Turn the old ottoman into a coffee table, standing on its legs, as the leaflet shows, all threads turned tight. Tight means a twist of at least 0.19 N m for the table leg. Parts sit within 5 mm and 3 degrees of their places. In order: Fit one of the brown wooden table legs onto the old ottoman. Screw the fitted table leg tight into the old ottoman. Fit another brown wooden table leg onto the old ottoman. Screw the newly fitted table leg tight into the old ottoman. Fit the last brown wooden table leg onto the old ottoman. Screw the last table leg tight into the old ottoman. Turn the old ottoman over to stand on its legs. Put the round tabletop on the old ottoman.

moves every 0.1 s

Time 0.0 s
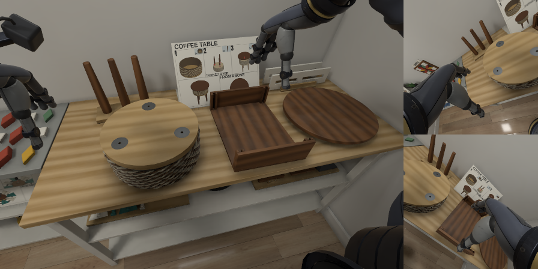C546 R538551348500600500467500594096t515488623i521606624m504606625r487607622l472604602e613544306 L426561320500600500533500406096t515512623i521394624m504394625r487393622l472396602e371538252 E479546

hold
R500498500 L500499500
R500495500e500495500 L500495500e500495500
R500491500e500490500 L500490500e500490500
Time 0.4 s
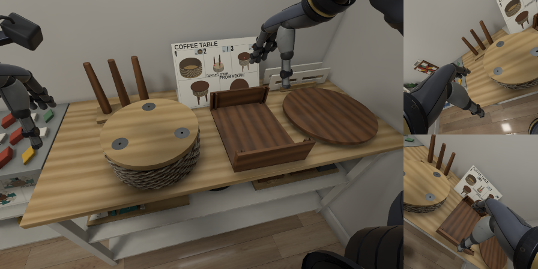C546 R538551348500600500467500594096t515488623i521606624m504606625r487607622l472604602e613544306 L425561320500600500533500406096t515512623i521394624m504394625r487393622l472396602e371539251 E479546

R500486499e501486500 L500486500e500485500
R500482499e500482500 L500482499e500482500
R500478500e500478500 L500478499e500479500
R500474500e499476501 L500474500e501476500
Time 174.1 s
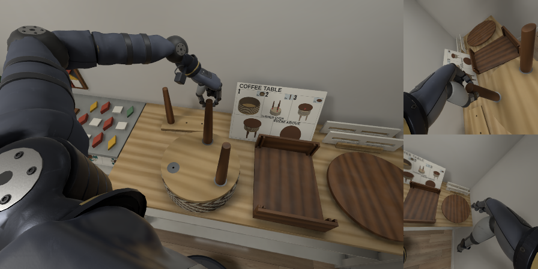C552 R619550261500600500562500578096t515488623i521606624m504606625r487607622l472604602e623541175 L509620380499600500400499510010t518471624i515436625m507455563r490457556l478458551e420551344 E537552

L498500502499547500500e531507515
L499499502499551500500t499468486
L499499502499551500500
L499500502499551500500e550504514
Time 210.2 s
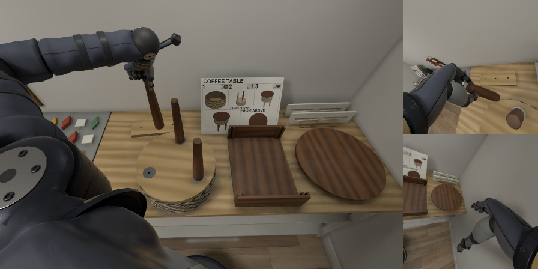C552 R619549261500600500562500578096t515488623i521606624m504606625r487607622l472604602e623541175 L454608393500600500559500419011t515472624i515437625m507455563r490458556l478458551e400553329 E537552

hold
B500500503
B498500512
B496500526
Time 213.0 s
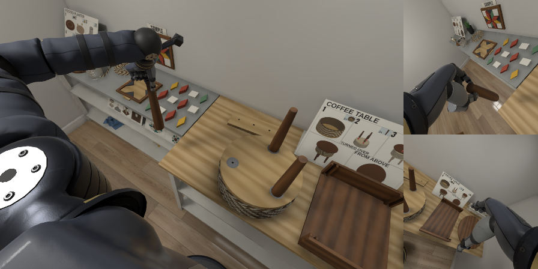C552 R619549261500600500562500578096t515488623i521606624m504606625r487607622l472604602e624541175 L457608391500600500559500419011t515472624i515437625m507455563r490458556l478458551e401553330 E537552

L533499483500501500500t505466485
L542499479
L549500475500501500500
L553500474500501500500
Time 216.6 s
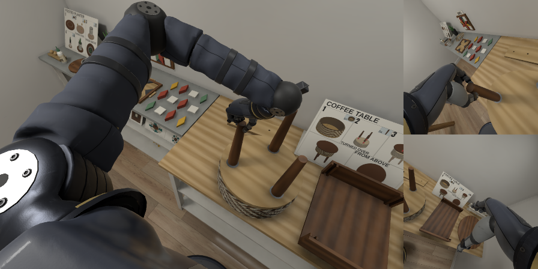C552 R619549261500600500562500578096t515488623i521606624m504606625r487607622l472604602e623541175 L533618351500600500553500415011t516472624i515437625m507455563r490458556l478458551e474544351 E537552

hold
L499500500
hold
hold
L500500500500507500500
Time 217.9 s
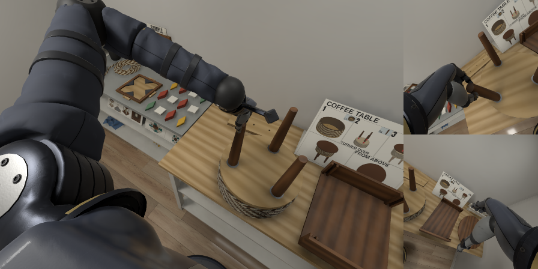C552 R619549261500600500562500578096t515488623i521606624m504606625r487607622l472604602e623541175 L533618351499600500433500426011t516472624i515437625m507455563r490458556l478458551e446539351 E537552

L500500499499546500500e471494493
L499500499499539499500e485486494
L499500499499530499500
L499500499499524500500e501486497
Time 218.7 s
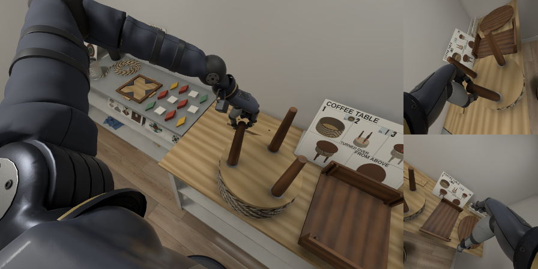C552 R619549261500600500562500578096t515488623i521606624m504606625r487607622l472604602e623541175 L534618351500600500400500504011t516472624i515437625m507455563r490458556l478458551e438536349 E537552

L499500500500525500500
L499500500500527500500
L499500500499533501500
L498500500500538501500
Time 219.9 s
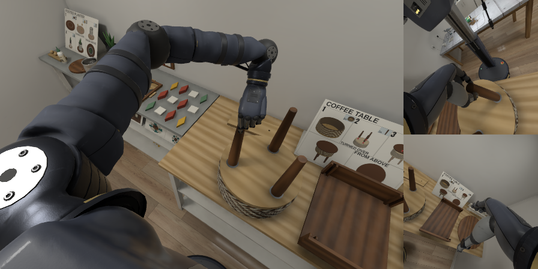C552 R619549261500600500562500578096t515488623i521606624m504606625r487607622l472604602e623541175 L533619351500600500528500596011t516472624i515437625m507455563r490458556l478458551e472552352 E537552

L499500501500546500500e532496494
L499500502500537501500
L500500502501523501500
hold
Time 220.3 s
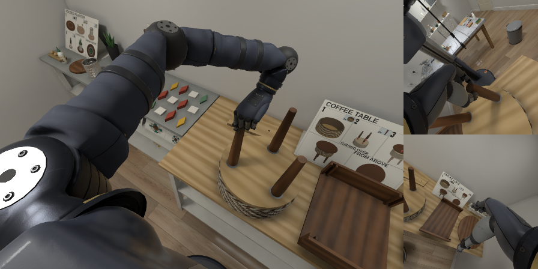C552 R619549261500600500562500578096t515488623i521606624m504606625r487607622l472604602e623541175 L533619351500600500575501566011t515472624i515436625m507455563r490458556l478458551e482552350 E537552

hold
L499499502500498500500t501471489i506531485
L500500501500495500500t500486496i502515495
L500500501501491500500t501500500i500499500
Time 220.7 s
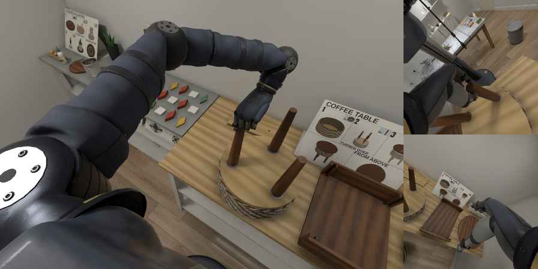C552 R619549261500600500562500578096t515488623i521606624m504606625r487607622l472604602e623541175 L533619351499600500572501569011t514472624i515436625m507455563r490458556l478458551e482552349 E537552

L500499501501485499500t501502500i500498500e493499502
L500500501500470499500t501503500i500498500
L500500500500456500500t501504500i500498500e472503506
L499500500500450500500t500504500i500496500m500501504r500502502l500501502
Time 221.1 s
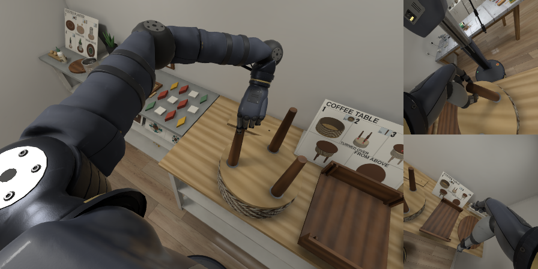C552 R619549261500600500562500578096t515488623i521606624m504606625r487607622l472604602e623542175 L533619351499600501530500595017t515476624i515432626m507455563r490458556l478459551e475552351 E537552

Re500500499 L499500500500449499500m500502507r500502506l500502505e458499505
L499500500500449499500t500501500m500502508l500501504
L499499500500449499500i500500499m500500506e452496500
L500499499500448499500i500501500m500500502r500500502l501501503
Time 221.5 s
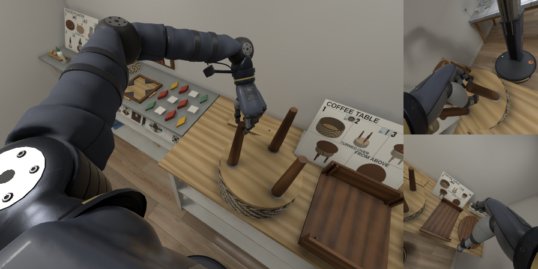C552 R619548261500600500562500578096t515488623i521606624m504606625r487607622l472604602e623541175 L533618351499600501457499590019t515477624i515429625m507457571r490460562l478460555e457550353 E537552

L500500499499448499500m500500502r500500502e454492495
L500499499500450499500m500500502r500500502l501501503
L499500499500452499500r500500502
L500499498500459499500m500499502r500500502e477480493
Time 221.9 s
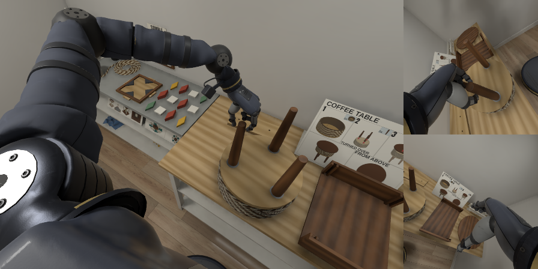C552 R619548261500600500562500578096t515488623i521606624m504606625r487607622l472604602e624541175 L533618351499600500408499538019t515477624i515429626m507457573r490460565l479461559e440546351 E537552

L501499499500467499500l500500501e491475495
L501500500500472500500r500500501
L500501499500473500500
L500500499500474500500e499485497
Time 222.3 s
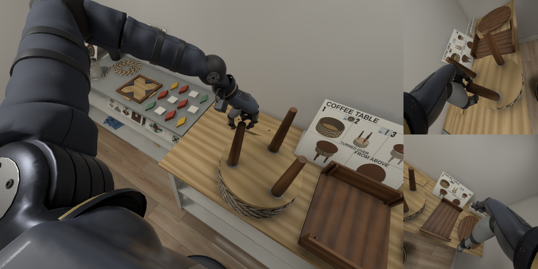C552 R619549261500600500562500578096t515488623i521606624m504606625r487607622l472604602e623541175 L533619351499600500400499502019t515477624i515430626m507456574r490460566l479461559e438536349 E537552

L500499499500475500500e496501499
L499500500500475500500e494513501
L500500501500473500500
L500500501500467500500
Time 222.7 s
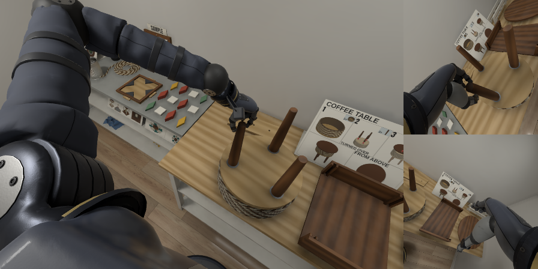C552 R619549261500600500562500578096t515488623i521606624m504606625r487607622l472604602e624541175 L533619351499600499409499459019t515477624i515430626m507456574r490460566l479461559e437539349 E537552

L501499500501462500500
L501499500501457500500e523505507
L501500500500452500500
L501500500500449500500e545502507
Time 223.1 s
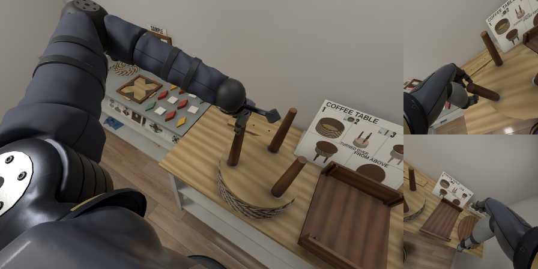C552 R619549261500600500562500578096t515488623i521606624m504606625r487607622l472604602e623541175 L533619351501600499453499412019t515477624i515430626m507456574r490460566l479461559e446543352 E537552

L501501500500448500500
L501501500500449501500e550503502
L500501500500449501500
L500500499500454502500
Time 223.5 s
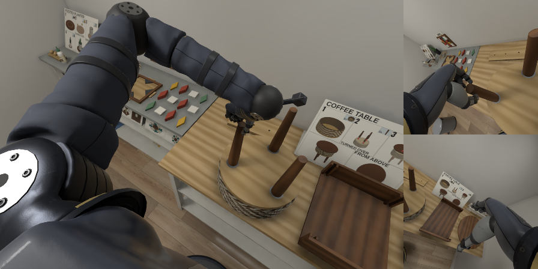C552 R619549261500600500562500578096t515488623i521606624m504606625r487607622l472604602e623541175 L534618351502600500526500403019t515477624i515430626m507456574r490460566l479461559e465544352 E537552

L499500499500462502500e531508497
L499500499500475501500
hold
L499500499499498500500
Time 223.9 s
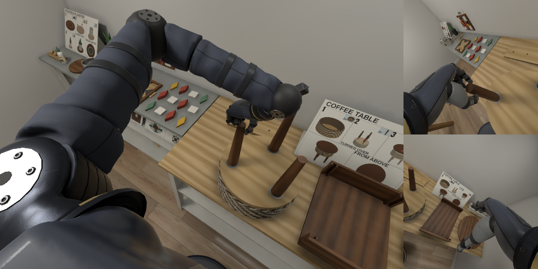C552 R619549261500600500562500578096t515488623i521606624m504606625r487607622l472604602e623541175 L533619351500600500553500415019t515477624i515430626m507456574r490460566l479461559e474547351 E537552

L499500500
Li500502500
Lt500492501i501511500
L501500501500501501500t500489501i501512500
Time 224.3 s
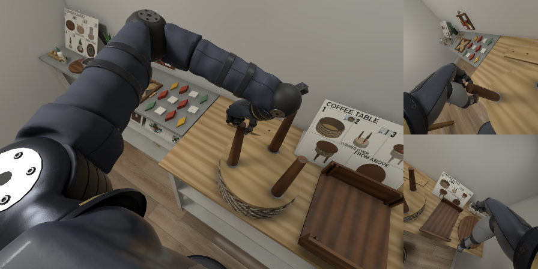C552 R619549261500600500562500578096t515488623i521606624m504606625r487607622l472604602e623541175 L533619351500600500553500415014t515474625i515434626m507456574r490460566l479461559e474547351 E537552

L500500501500503501500t500489500i500507499
L500500500500505500500t501493498i501510497m500500499
L499501500500507500500t503480492i504522491m500500497r500500497l500499498
L499501500500509500500t503470487i506532485l501500497
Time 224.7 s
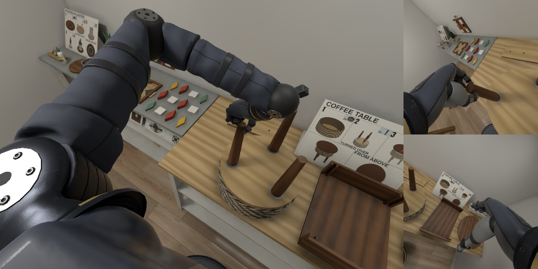C552 R619549261500600500562500578096t515488623i521606624m504606625r487607622l472604602e623541175 L533619351500600500546500411011t516473625i516437626m507456572r490460564l479461558e473547351 E537552

L500500500500521500500t503468486i506533484m500500497r500500497l501499497e487492501
L500500500500537500500t503467486i506533484m500500497r500500497l501499497
L500500500500548500500m500500497r500500497
L500500500500551500500m500500497r500500497l500500498e453493501
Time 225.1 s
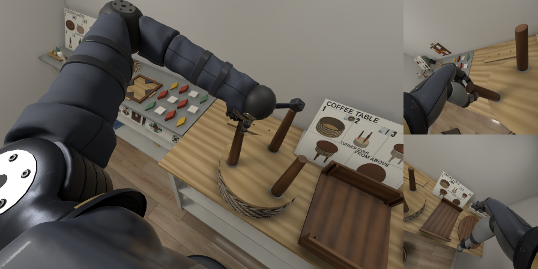C552 R619549261500600500562500578096t515488623i521606624m504606625r487607622l472604602e623541175 L533618351499600500501500400010t516472624i515437625m507456569r490460561l479460555e462544352 E537552

L500500500500551500500t502467486m500500497r500500497l500500498
L500500500499551500500e452496495
L499500500499550499500m500500497r500499497l500499498
L499500499500548499500e463495492
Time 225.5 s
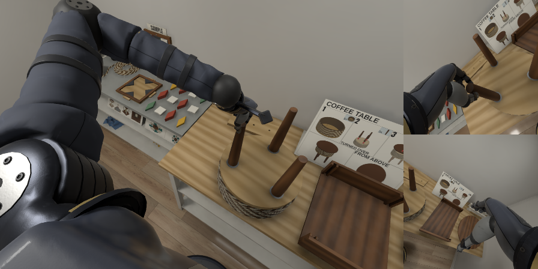C552 R619549261500600500562500578096t515488623i521606624m504606625r487607622l472604602e623541175 L534619351499600500425500433010t517472624i515437625m507456566r490459558l479459552e443542351 E537552

L499500499500543500500t501467486m500500497l500499498e479488493
L499500500499534500500
L499500500499528500500m500499498r499499499l500499499e497487497
L499500500499526500500
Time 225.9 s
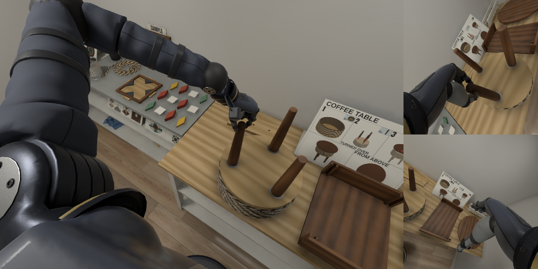C552 R619549261500600500562500578096t515488623i521606624m504606625r487607622l472604602e623541175 L533619351499600501402500478010t517472624i515437625m507455563r490458556l478458551e437537349 E537552

L499500501499525500500
L499500501499525500500e496511501
L499500501500525500500t500468486i507534483r500499500
L498500501499525500500
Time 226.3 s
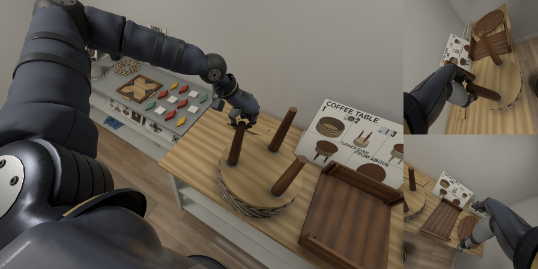C552 R619549261500600500562500578096t515488623i521606624m504606625r487607622l472604602e623541175 L534619351500600502401500515011t517472624i515437625m507455563r490458556l478458551e437540349 E537552

L499500501499529501500
L499500501499535501500
L499500501499540500500e520516506
L499500501499545500500
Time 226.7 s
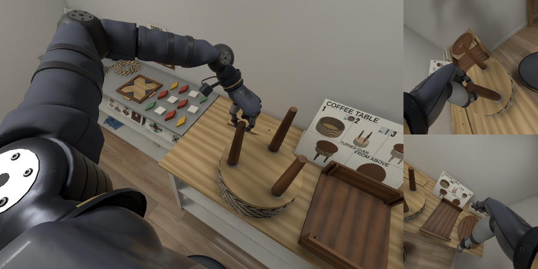C552 R619549261500600500562500578096t515488623i521606624m504606625r487607622l472604602e623541175 L533618351501600501423500564010t517471624i515436625m507455563r490457556l478458551e441547351 E537552

L499500501499549501500
L499500501499551501500t499469487e548508506
L499500501499552501500
L499500501500552501500
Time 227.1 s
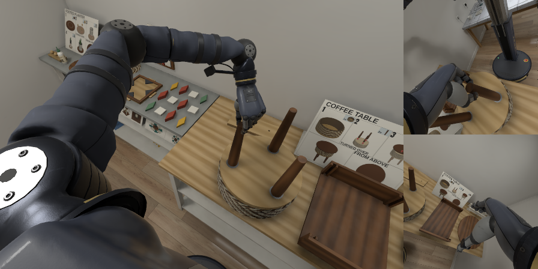C552 R619549261500600500562500578096t515488623i521606624m504606625r487607622l472604602e623541175 L533619351502600500488500599010t516471624i515436626m507455563r490457556l478458551e459552353 E537552

L500500501500551501500e548501498
L500500502500551502500
L500499501500550502500e540497493
L500499501500543501500
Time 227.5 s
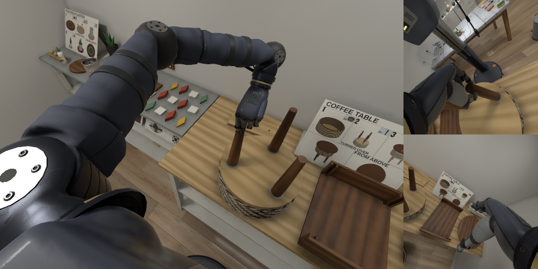C552 R619549261500600500562500578096t515488623i521606624m504606625r487607622l472604602e623541175 L533619351501600499557500582010t515471624i515436625m507455563r490457556l478458551e477552351 E537552

L500499501501533501500
L500499501501519501500e512496497
hold
hold
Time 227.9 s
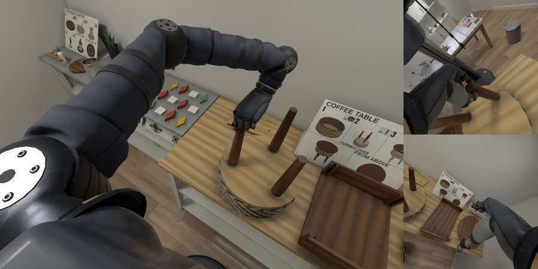C552 R619549261500600500562500578096t515488623i521606624m504606625r487607622l472604602e623541175 L533619351501600500575500566010t514471624i515436625m507455563r490457556l478458551e482551350 E537552

hold
L501499501500498501500t500484495i503519494
L501499500500495500500t501500500i500501500
L501499500500491500500t501502500i500499500
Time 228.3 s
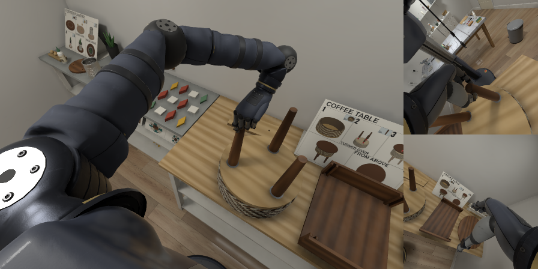C552 R619549261500600500562500578096t515488623i521606624m504606625r487607622l472604602e623541175 L533619351500600500573500568012t514472624i515435626m507455563r490457556l478458551e482551350 E537552

L500500500500485500500t501503500i500498500
Re500500501 L500500500500471500500t500503500i500498500e485502504
L501500500500457500500t500504500i500496499m500501503r500501502l500501501
L500499500500450500500i500496499m500501507r500503503l501503503e464502507
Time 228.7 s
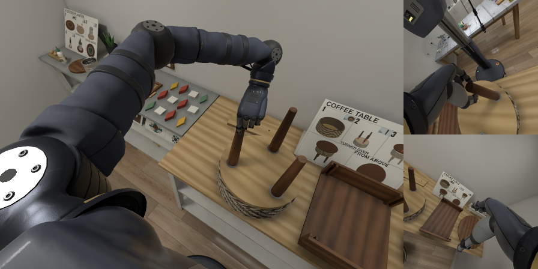C552 R619549261500600500562500578096t515488623i521606624m504606625r487607622l472604602e623541175 L533619351500600501531499595018t514476624i515430626m507456564r490458557l478459551e475552351 E537552

L499500500499448500500m499502507r500502506l500501504
L499499500499448499500t501500501i500499500m499501507r500501504l500501503e454498503
L499500499500449499500i500501500m499500505r500500503l500499504
L499499499500449500500m500500502r500500502l501501504e452492497
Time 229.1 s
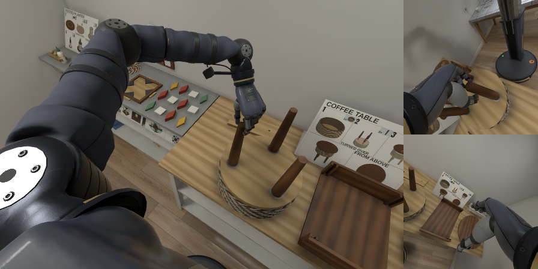C552 R619549261500600500562500578096t515488623i521606624m504606625r487607622l472604602e624541174 L534619351500600501457499590019t515477625i515428625m506457572r490460562l478460556e457552353 E537552

L500499499499449499500m500499502r500500502l501501504
L500499499499450499500r500500502
L500499499500451499500r500500502e466482492
L500499499500459499500m500500501r500500502
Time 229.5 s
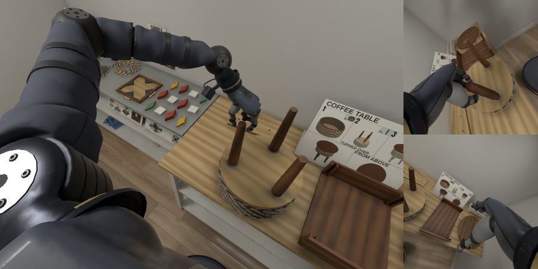C552 R619549261500600500562500578096t515488623i521606624m504606625r487607622l472604602e624541175 L534619351500600501408500538019t515477625i515429625m506456574r490460565l479461559e440547351 E537552

L500499498500468500500
L500501499500472500500
L500500500500472500500e497485497
L500500499500473500500e494496498
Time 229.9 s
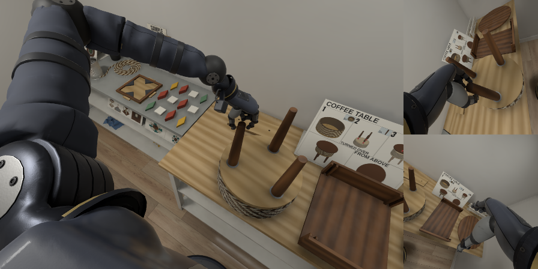C552 R619549261500600500562500578096t515488623i521606624m504606625r487607622l472604602e623541175 L533619351499600500400499497019t515477625i515429625m506457574r490460566l479461559e436539349 E537552

L500500499500473500500e494511500
L500500500500473500500e494520501
L500500501500469500500e497526502
L500500501500460500500e504527504
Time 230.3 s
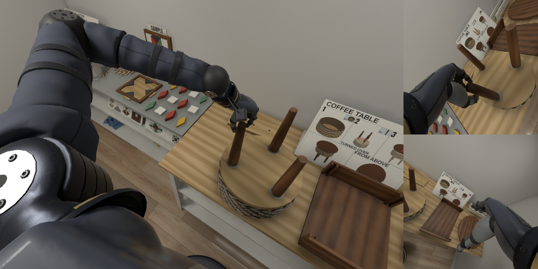C552 R619549261500600500562500578096t515488623i521606624m504606625r487607622l472604602e624541175 L533619351499600500411499454019t515477625i515429625m506457574r490460566l479461559e435547349 E537552

L501499501501453500500
L502499500501450500500
L501500499500449500500
L501501500500448500500e549505507
